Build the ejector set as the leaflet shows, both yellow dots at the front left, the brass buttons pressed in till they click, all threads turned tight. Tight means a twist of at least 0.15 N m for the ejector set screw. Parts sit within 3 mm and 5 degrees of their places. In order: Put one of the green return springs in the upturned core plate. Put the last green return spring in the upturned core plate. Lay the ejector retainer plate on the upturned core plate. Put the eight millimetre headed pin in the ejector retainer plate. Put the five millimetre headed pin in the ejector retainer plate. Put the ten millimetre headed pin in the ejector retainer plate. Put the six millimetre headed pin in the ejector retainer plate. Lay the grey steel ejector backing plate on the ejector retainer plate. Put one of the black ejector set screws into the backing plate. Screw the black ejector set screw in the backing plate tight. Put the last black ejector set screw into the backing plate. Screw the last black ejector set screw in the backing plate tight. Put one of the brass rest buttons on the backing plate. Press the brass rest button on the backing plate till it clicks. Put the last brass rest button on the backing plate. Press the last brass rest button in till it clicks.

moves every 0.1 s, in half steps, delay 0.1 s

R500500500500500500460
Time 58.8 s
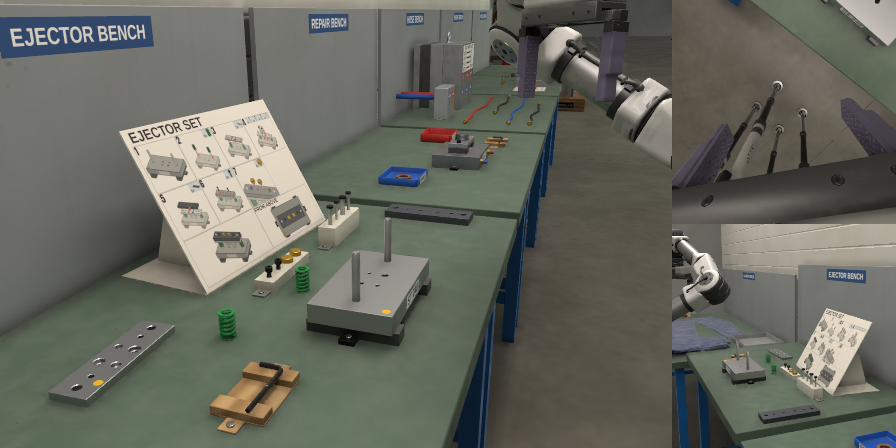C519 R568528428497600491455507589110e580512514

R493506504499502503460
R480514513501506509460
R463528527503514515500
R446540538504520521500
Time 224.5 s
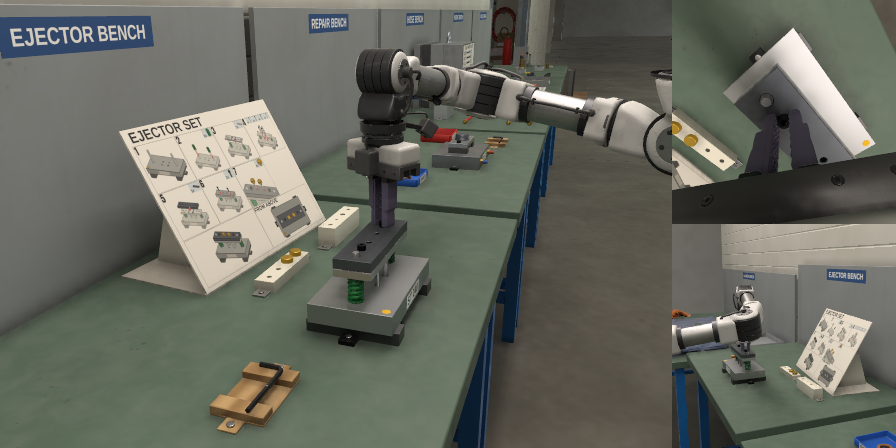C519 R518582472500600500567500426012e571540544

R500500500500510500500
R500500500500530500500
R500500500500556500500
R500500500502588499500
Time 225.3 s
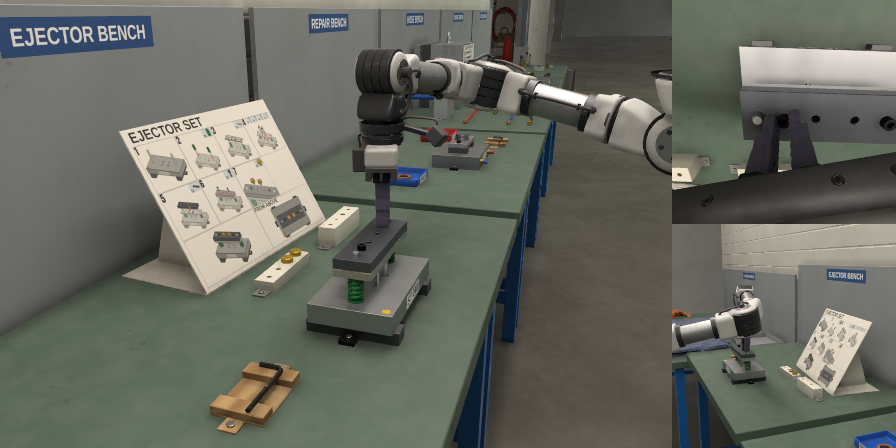C519 R518582473500600500478500402012e572536545

R500500500500622500500
R500500500500622500500
R500500500502622499500
R500500500502622499500
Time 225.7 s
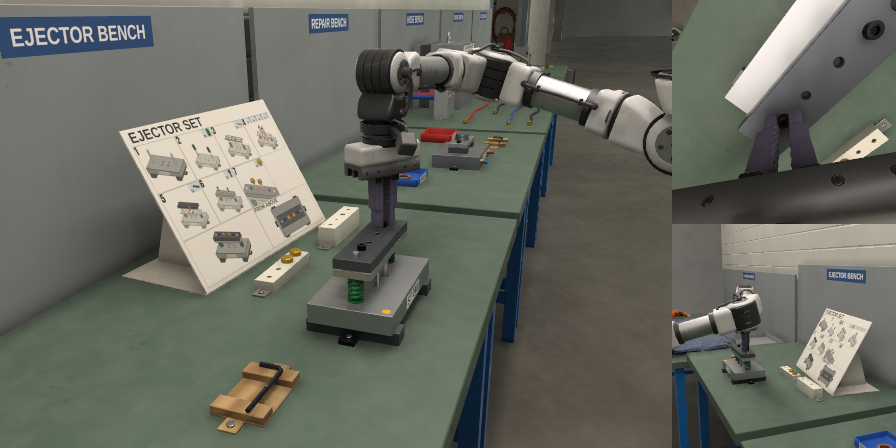C519 R518582473500600500410500455012e573531544

R499502498502622499500
R501502497503622501500
R501502497503622501500
R500502500500622500500e503496501
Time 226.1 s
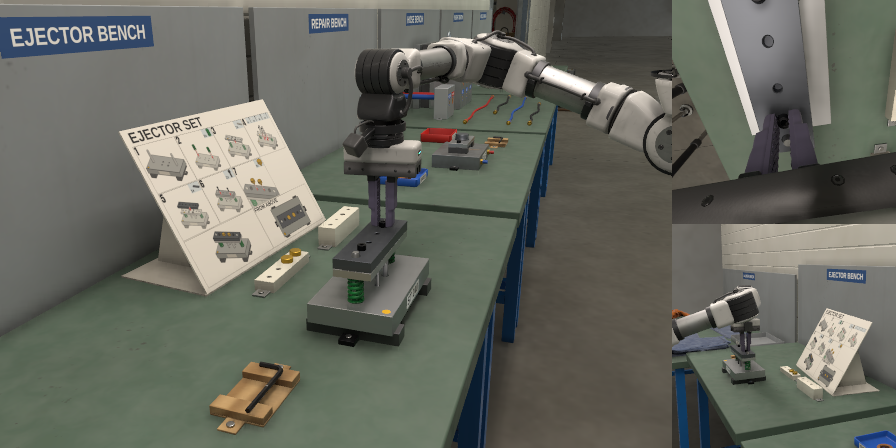C519 R518582473500600500409500542012e575525543

R500502500500622500500
R499502498500622500500e498508501
R499502498502622499500e496510501
R499502498502622499500
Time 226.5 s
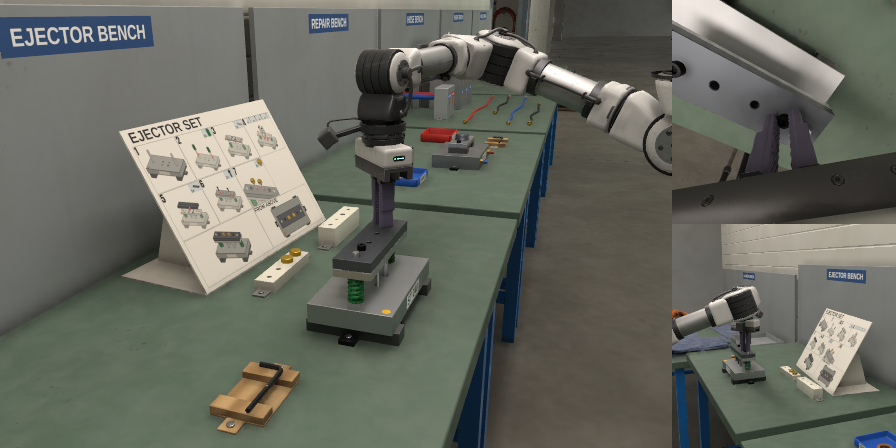C519 R518582473500600500475500597012e575524543

R499502498503622501500e498504501
R499502498503624501500
R500502500500622500500e498506501
R500502500500622500500e499506503
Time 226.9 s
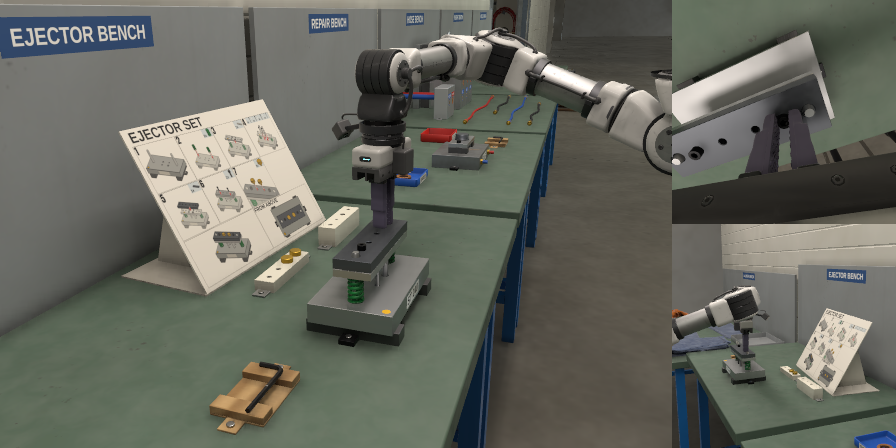C519 R518582473500600500551500586012e575524543

R499502498502622499500
R501502497502622499500
R501502497502612499500e507474493
R501502497500588500500
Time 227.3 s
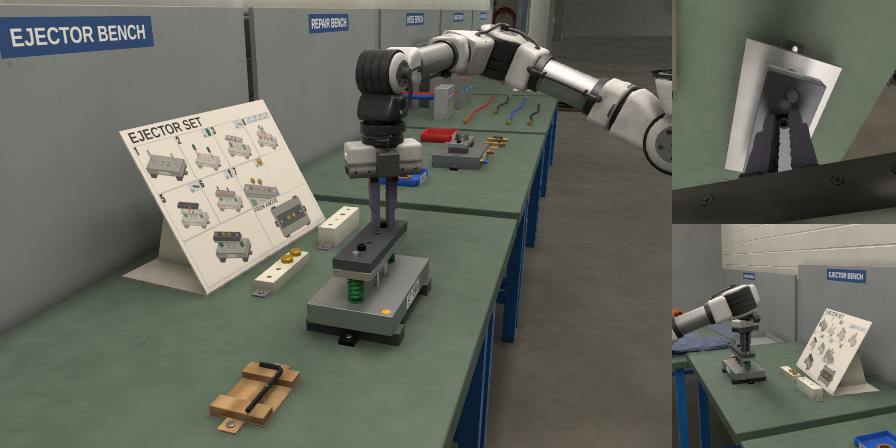C519 R518582473500600500600500504012e576521543

R502500499500558500500
R501500497500526500500
hold
R501500497500500500500
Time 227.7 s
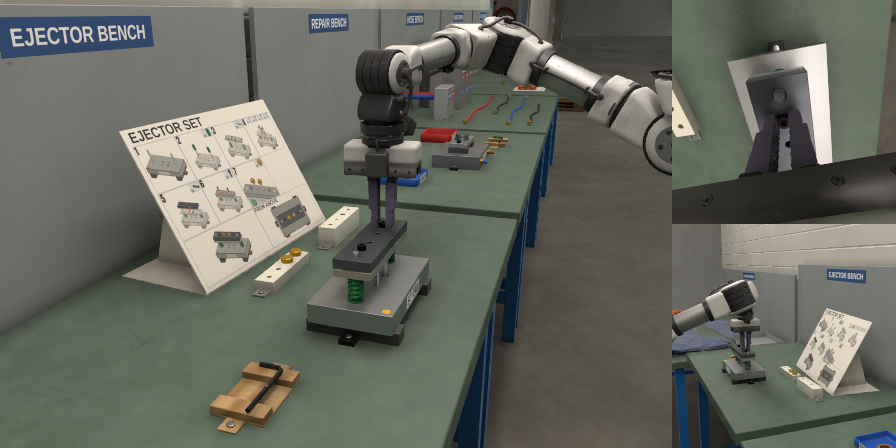C519 R518582473500600500595500469012e577518542

hold
hold
R501500497500498500510
R501500497500498500505
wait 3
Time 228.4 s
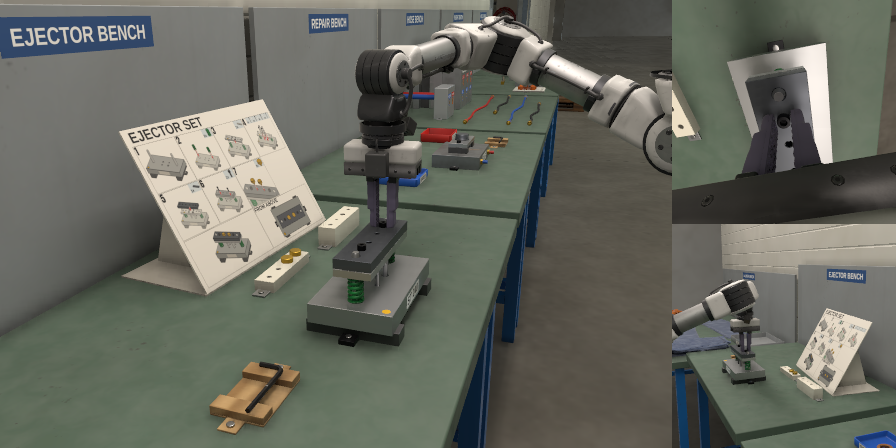C519 R518582472500600500595500469018e577518541

hold
R499498503500492500500
R499494503500472500500
R500490500500444500500
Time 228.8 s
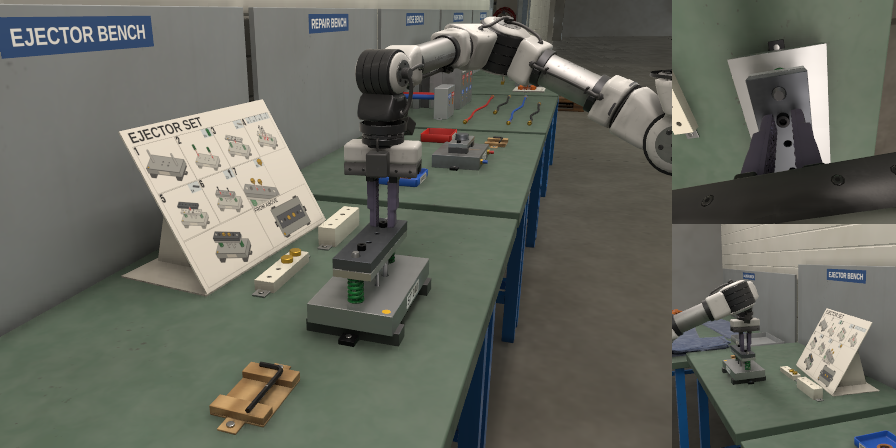C519 R518582473500600500596500473017e577518541

R500494500498412501500
R500498500498390501500
R498500501500380500500
R500500500500378500500
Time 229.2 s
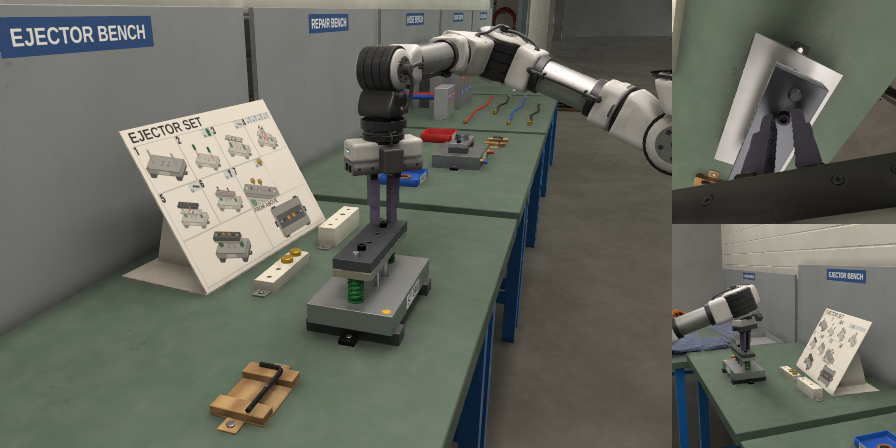C519 R518581473500600500596500528017e576522543

R500500500499380498500e490538507
R500500500500380500500
R500500500498380501500
R500500500498380501500
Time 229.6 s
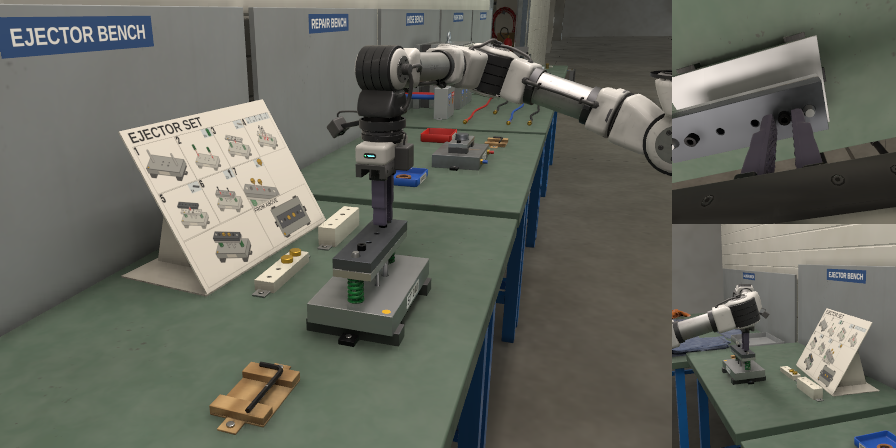C519 R518581472500600500529500596017e574529544

R500500500498378501500
R500500500500378500500
R500500500500380500500
R500500500500380500500
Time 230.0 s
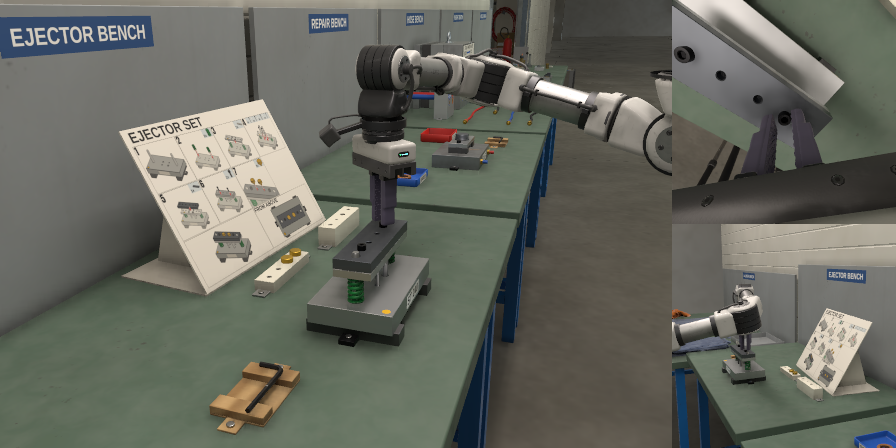C519 R518581472500600500444500583017e572534544

R500500500497378499500
R500500500497378499500e501502502
R500502500500380500500e503492501
R500500500500380500500
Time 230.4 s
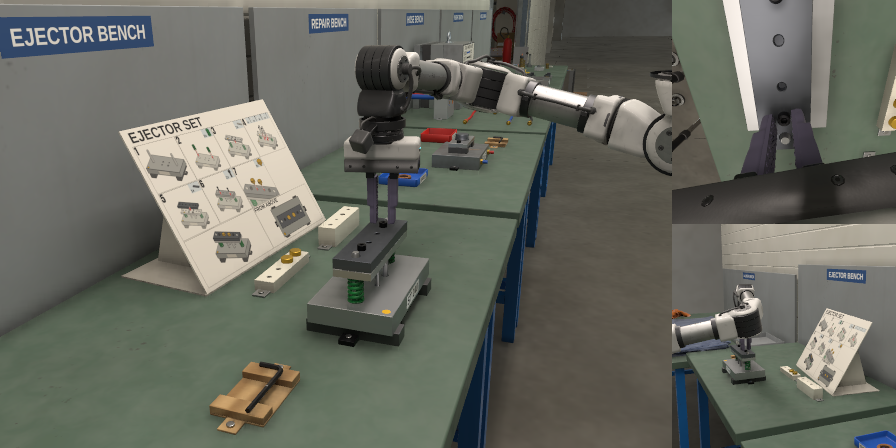C519 R518581472500600499402500520017e572537544

R500500500498380501500
R500500500498380501500e498508501
R500500500500380500500e502488499
R500502500500388500500
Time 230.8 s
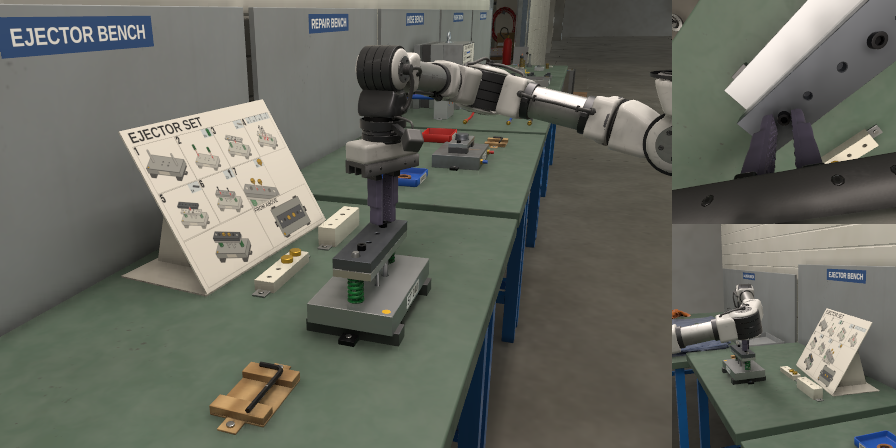C519 R518581472500600500429500430017e571538545

R500508500500414500500
R500510500500444500500
R500508500500472500500
hold
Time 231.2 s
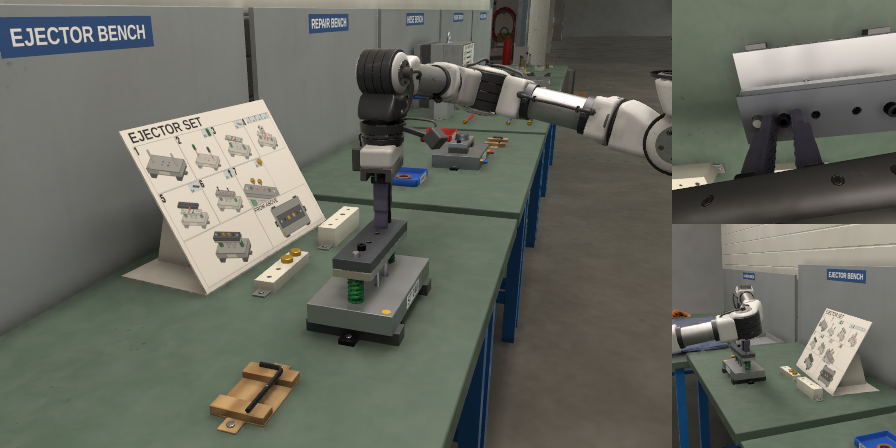C519 R518582472500600500474500403017e571538544

hold
hold
R500500500500502500483
hold
hold
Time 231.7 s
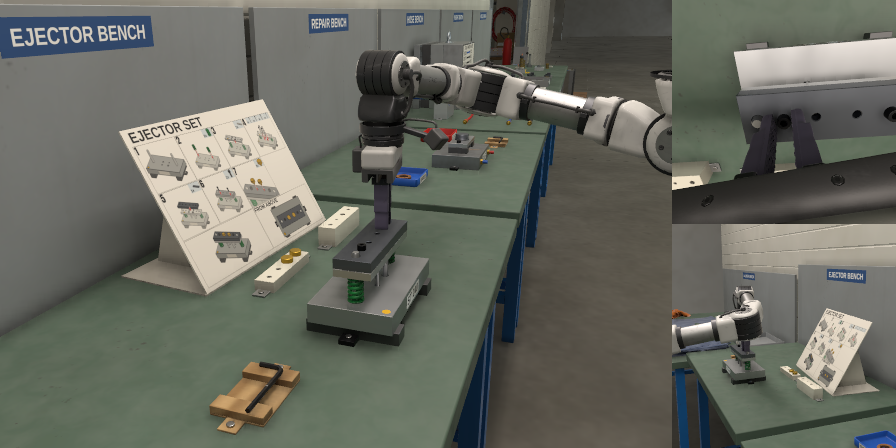C519 R518583472500600500478500402017e571539545

hold
R500500500500506500500
R500500500500522500500
R500500500500546500500
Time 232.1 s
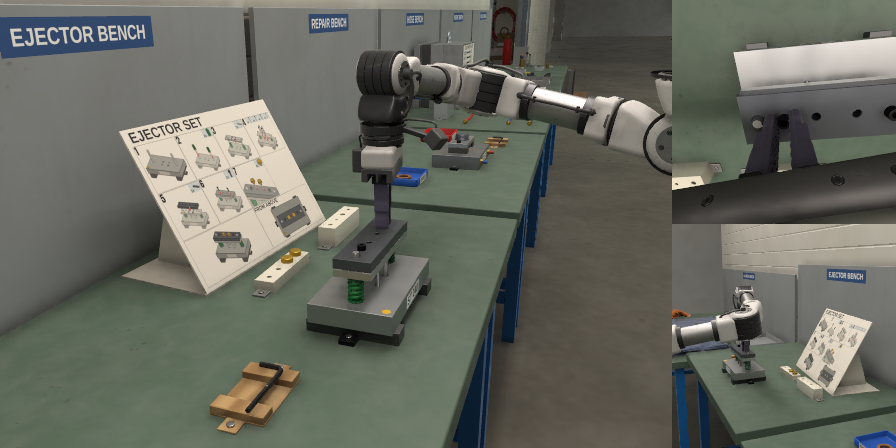C519 R518583472500600500477500403012e571539545

R500500500500574500500
R500500500500592500500
R500500500500598500500
R500500500502600499500
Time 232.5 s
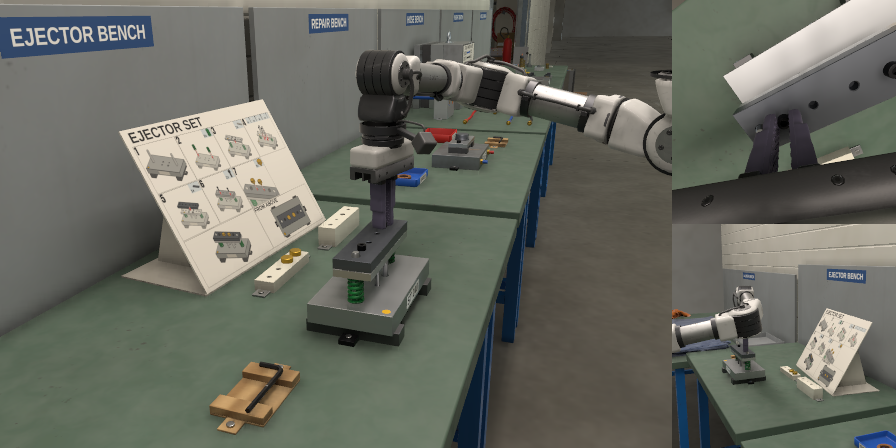C519 R518583473500600500434500425012e572536545

R500500500502600499500
R500500500502600499500
R500500500500600500500
R500500500500590500500
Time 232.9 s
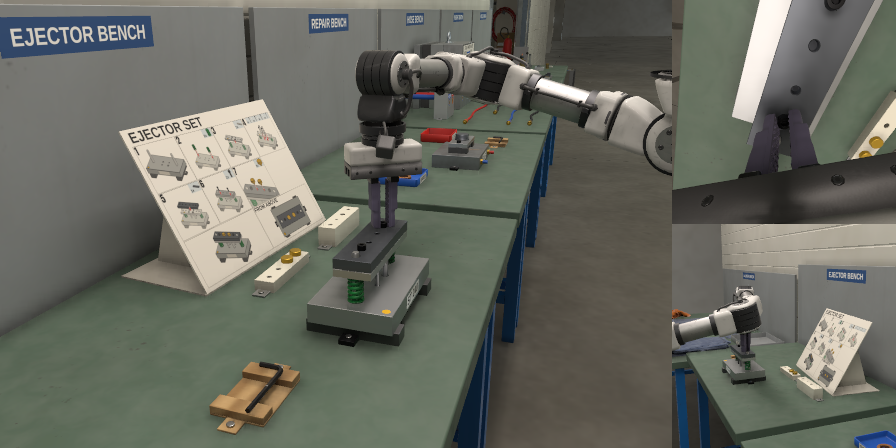C519 R518583473500600500401500489012e573532544

R500500500500570500500
R500500500502554499500
R500500500502546499500
R499500498500542500500
